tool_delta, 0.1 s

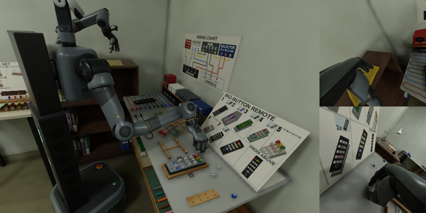R 240 538 611, 5 100 -6, 45 -7 -89, 5, tips 17 31 123, 25 61 124, 6 44 73, -13 40 65. L -342 145 1224, 0 100 0, -15 0 -99, 96, tips 17 13 122, 29 -106 123, 6 -107 125, -18 -107 121. Camera 555, 3 44 90, 100 -6 0

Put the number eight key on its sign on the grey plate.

R498502499500501485505t500497501i500503501m500500502r500500501 L500500500
